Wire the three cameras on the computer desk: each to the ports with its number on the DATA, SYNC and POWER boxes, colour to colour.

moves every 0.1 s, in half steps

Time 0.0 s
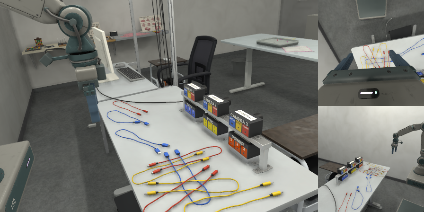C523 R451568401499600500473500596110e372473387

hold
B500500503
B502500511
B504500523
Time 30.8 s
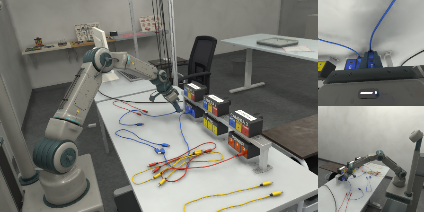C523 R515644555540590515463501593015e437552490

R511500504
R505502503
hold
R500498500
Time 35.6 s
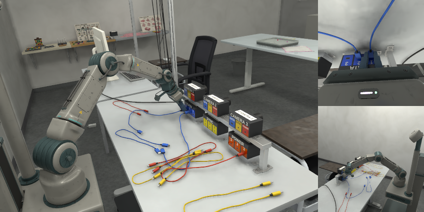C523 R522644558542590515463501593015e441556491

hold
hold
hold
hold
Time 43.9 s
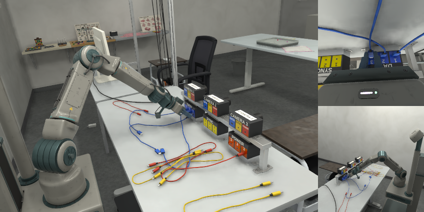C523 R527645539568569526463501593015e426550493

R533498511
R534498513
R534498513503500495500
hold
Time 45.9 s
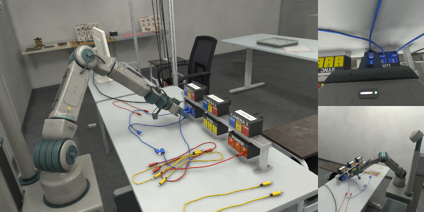C523 R524644538569567527463500593015e420550495

hold
hold
R504500499
R508500501
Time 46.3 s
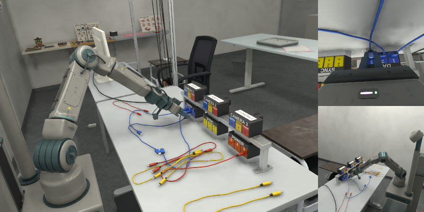C523 R524644538569567527463500593015e421550495

R511500501
R510498502
R511498504502498499500
R511498504
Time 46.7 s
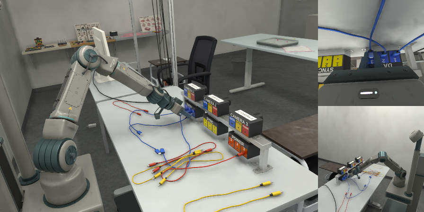C523 R527644539569567528463500593015e423550494

R511500504
R510500502
R510500502
R511500504500500500500
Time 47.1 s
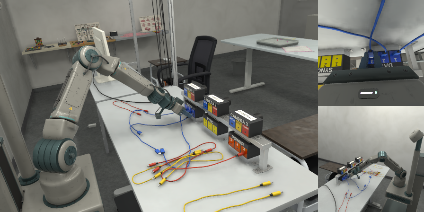C523 R528644539569567528463500593015e424551494

R512500505
hold
hold
R505500503
R501500502
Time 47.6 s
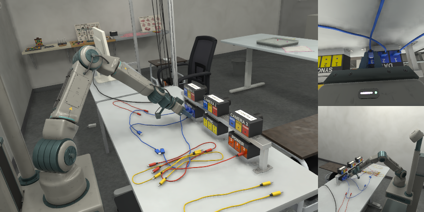C523 R528644539568568527463500593015e425550494

R496500498
R492500496
R486500496
R485498494
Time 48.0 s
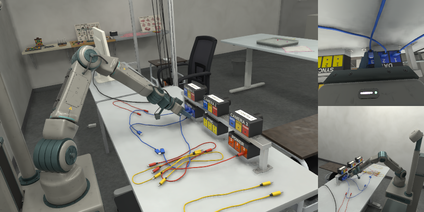C523 R527644538569567528463500593015e423550494

R489498496
R492500499
R494500500
hold
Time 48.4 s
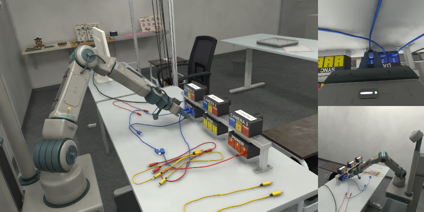C523 R524644538569567528463500593015e421550494

R500500497
hold
R502500499
hold
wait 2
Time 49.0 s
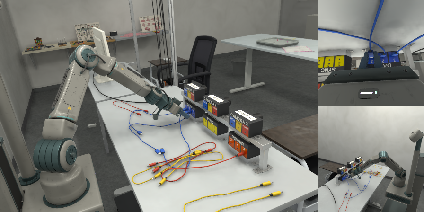C523 R524644538569567528463500593015e421550494

R500502500496500511500
R500502500493502519500
R503496497491502523500
R500496500489500525500
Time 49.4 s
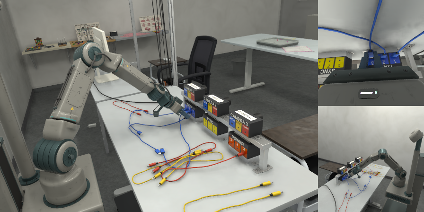C523 R524645538562575524464500593015e431545486

R500496500489498525500
R502498499489500525500e570498449
R498500501489500525500
R500498500491500523500
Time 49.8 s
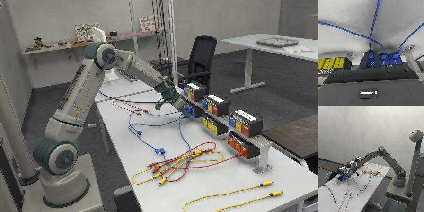C523 R525644538548586518464501593015e445544475

R498498501494500515500
hold
hold
hold
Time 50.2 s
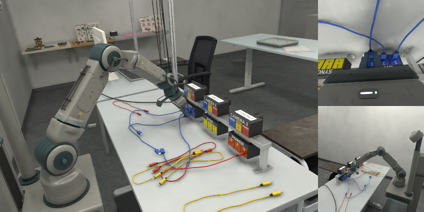C523 R524644538542590515463501593015e448545474

hold
R503502503
R507502505501498502500
R508502506
R510500505
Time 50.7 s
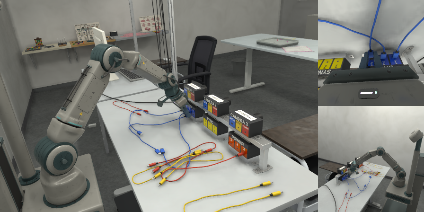C523 R525644539541590516463500593015e450546474

R508500506502498499500
R510500505
R511500504
R511500504
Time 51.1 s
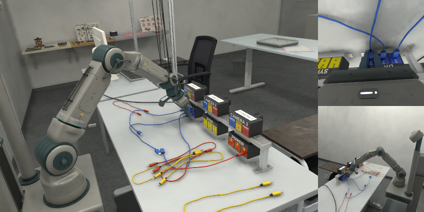C523 R527644540541590517462500592015e451547474

R512498505
R518498506
R521498509
R526498512
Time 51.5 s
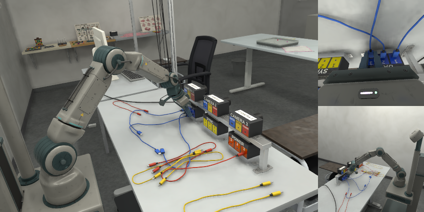C523 R527644540539591516462500592015e452548474

R530500514
R534500516
R536500514
hold
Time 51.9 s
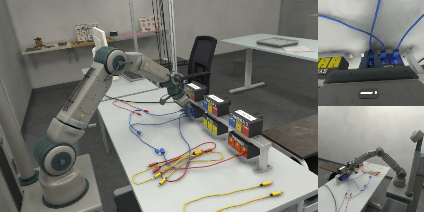C523 R527644540538592515462501592015e453549474

hold
R527500511
R519498507
R511498504505502490500
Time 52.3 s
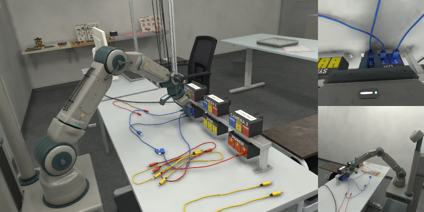C523 R527644540538591516462500592015e452548474

R503498500
R493498498
R486496493
R485498494
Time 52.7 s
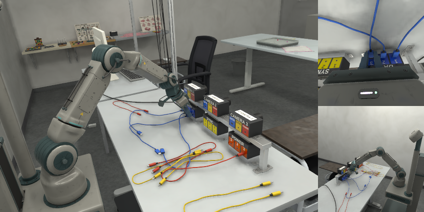C523 R527644539541589517463500593015e450546474

R489498499
R493502501
hold
hold
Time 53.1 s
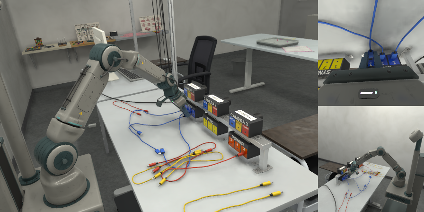C523 R524644539542589517463500593015e448545474

hold
R502500499
R503498497
hold
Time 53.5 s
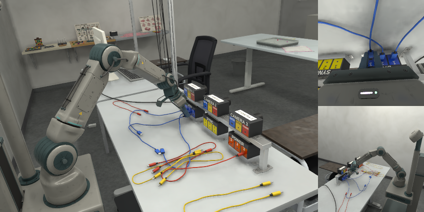C523 R524644539542589517463500593015e448546474

hold
hold
R504500499
R507502499
R510502499
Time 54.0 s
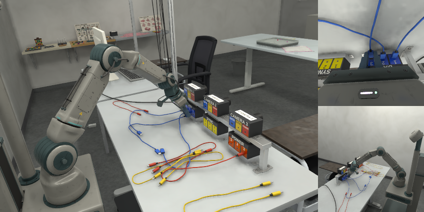C523 R525644539542589517463500593015e449546474

R510500499
R511498501
R510500502
R511500504
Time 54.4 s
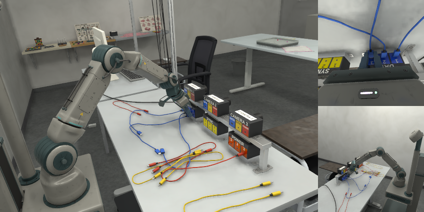C523 R527644539541590516463500593015e450547474

R511500504502500499500
R511498504
R511498504
R511498504
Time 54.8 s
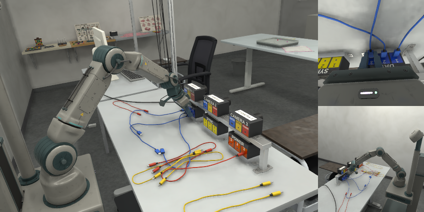C523 R528644539541590516463500593015e451548474

R511498504
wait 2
R506498500
R500498500
R495498497
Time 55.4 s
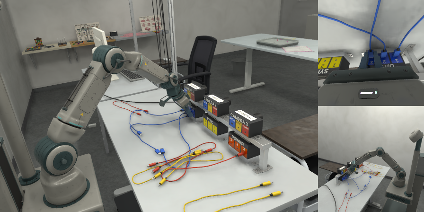C523 R528644539542589517463500593015e451547474

R489498496
R488498495
R486498496
R489500496
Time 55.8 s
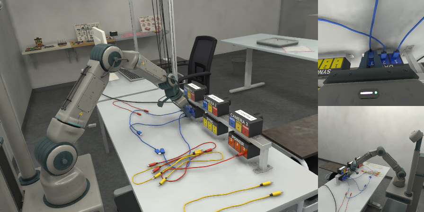C523 R525644538542589517463500593015e449546474

R492500496
R494500500
R497500500
hold
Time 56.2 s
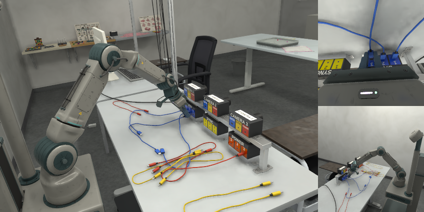C523 R524644538542589517463500593015e448545474

hold
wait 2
R507500502
R514500504
R517502504
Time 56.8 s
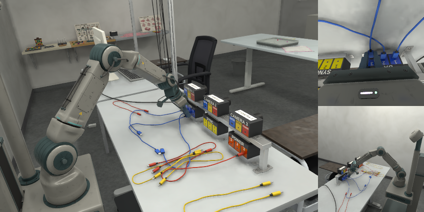C523 R526644539542589517463500593015e449546474

R511502504
R510500505
R511498504
R514500504
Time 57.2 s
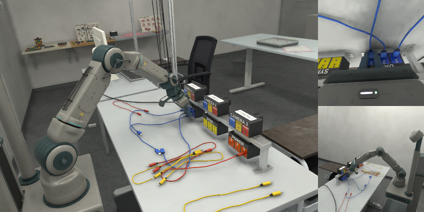C523 R527644540542589517463500593015e451547474

R515500506
R518500506
R522500508
R523500509
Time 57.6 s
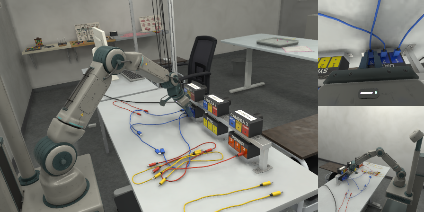C523 R528644540541590516463500593015e452548474

R527500511
hold
hold
R515500506
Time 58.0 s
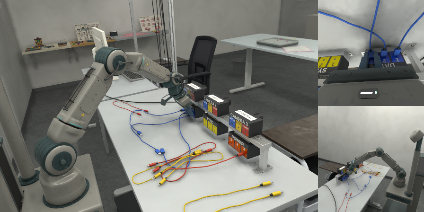C523 R529644540540590516463500593015e453549475

R508500504
R503500500
R499500498
R499498498
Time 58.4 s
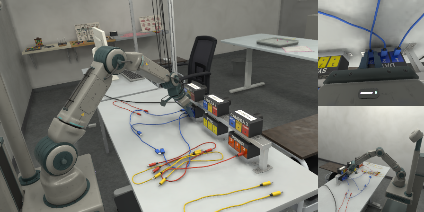C523 R529644540542589517463500593015e452548474

hold
hold
hold
R499498498
hold
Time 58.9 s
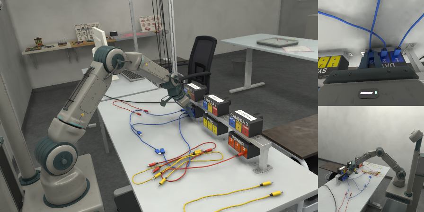C523 R529644540542589517463500593015e451548474

R497498497
hold
hold
R500498500
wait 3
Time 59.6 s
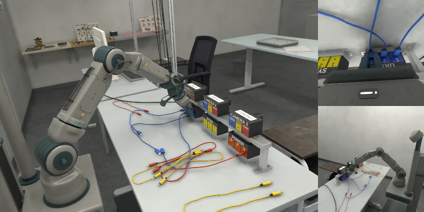C523 R529644540542589517463500593015e451548475

R499498498500500500512
R497498500
R496498498
hold
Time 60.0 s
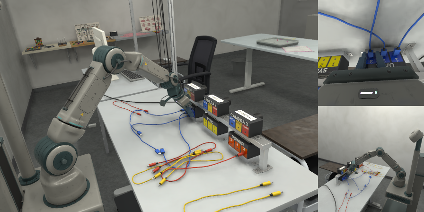C523 R529644540542589517463500593027e451548474

R497492500
R490472501
R471454509500502500500
R443448525500508500500
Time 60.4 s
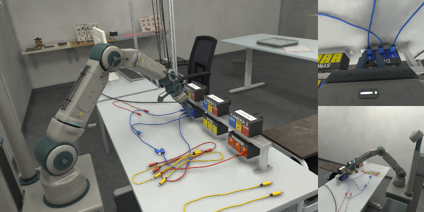C523 R526639540542589517463500593027e448545473

R420458544500522500494
R404474557498546501500
R397488561498564501500
R391494560498574501500
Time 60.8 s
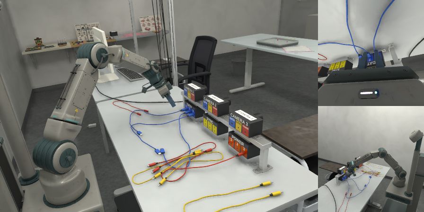C523 R505633553545589501497500600021e434545483

R390496556500576500500
R386500552500576500500
R381506545500576500500
R380508544500576500500
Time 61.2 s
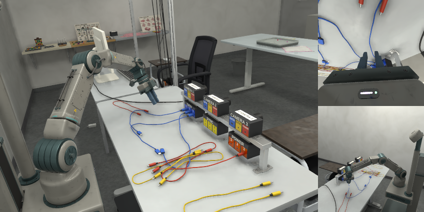C523 R482633563539589478549500587021e422555498

R380512544498568501500
R387520543500548503500
R406530538501528502500
R438538523500514500500
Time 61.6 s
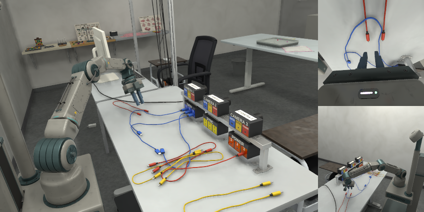C523 R460637572531589467573500568021e416567508

R469540513
R488530505
R497516503
R500508500
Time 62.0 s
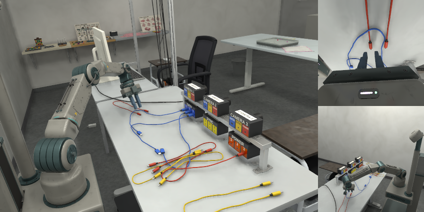C523 R458643573530589466574501567021e414571511

hold
R502500499
hold
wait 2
R500516497
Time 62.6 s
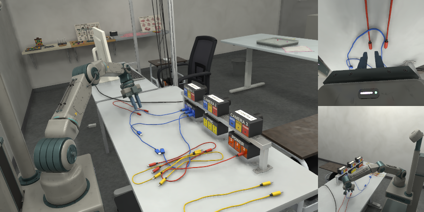C523 R458643573530589466574500567021e414571511

R502534496
R500544497
R500540497
R499528498
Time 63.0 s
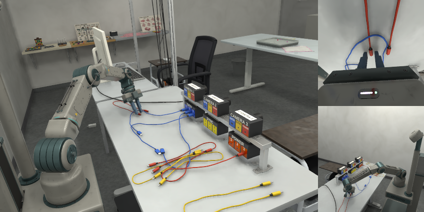C523 R458650572530589466574501567021e414573512

R500514500
hold
hold
R500498500500500500479
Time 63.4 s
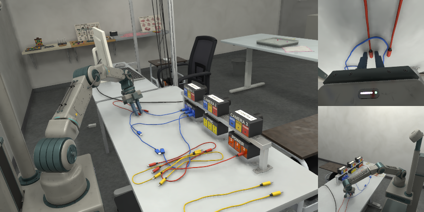C523 R458652572530589466574501567021e414574512

hold
hold
R502500499
hold
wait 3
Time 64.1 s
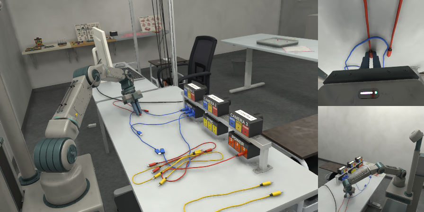C523 R458652572530589466574501567009e414574512

R500474497
R503446495
R516412479
R530398461
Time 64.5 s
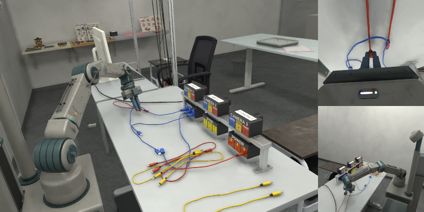C523 R459643570530589466574500567009e414568509

R546392440500496500500
R556402427500490500500
R567420415500482500500
R576438407500474500500
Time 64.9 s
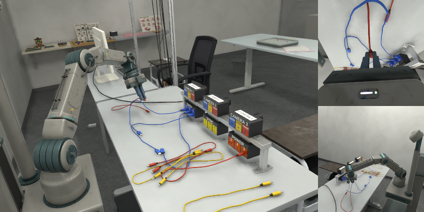C523 R470623556532589469569500572009e416551496

R582456402500466500500
R585464399500462500500
R587472398500458500500
R587478398500458500500
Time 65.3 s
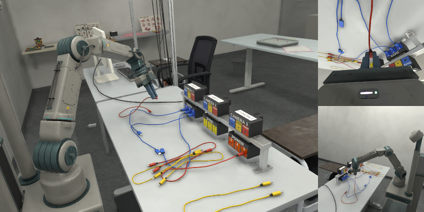C523 R487615536539590479548500588009e419536478

R585484396500458500500
R584488398500460500500
R585490396499460498500
R587494398499460498500
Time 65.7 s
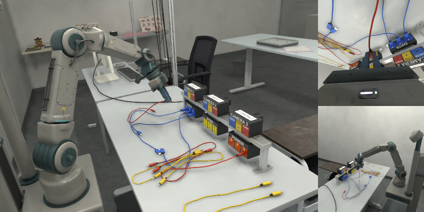C523 R502613517543590489524500597009e422528461

R587500398500458500500
R585506399500458500500
R585512399500458500500
R585522402500458500500
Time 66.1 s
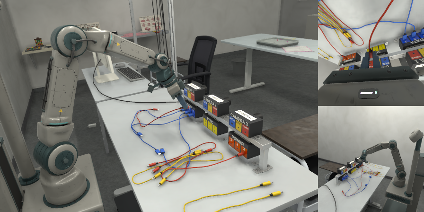C523 R522614494543590504491500600009e427525450

R585534402500462500500
R585548405499466498500
R581558410499472498500
R580568414499480498500
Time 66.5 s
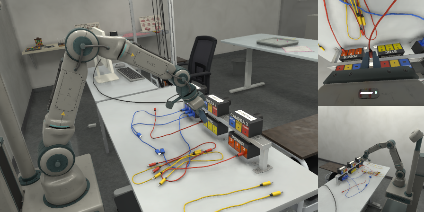C523 R539623475541590514467500595009e441528442

R573570428500490500500
R563570444
R544568471
R525566492
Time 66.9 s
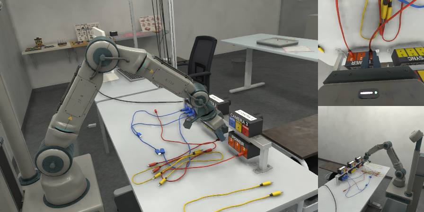C523 R552637463540590516463499593009e456536437

R510548505
R504526505
R501510502
R503504500
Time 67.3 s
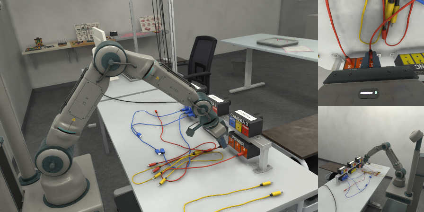C523 R553644464540590516463500593009e460539438

R503500500
hold
hold
hold
R507500502
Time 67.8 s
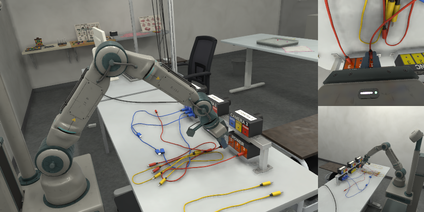C523 R554644464540590516463500593009e460539438

R514498504
R515498506
R512500505
R510500505
